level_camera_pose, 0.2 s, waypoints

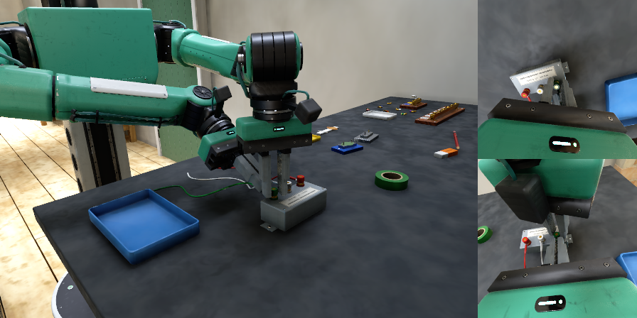R 31 242 525, 58 52 -63, -74 1 -67, 3. L 50 240 498, 1 100 -3, -97 0 -25, 17. Camera 301, -1 35 94, 100 4 0
R508560381558552437426501433003 L512560375501600497403500475017

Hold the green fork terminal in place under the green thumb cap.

R508560381558552437426501433000 L513560375501600497407500464028
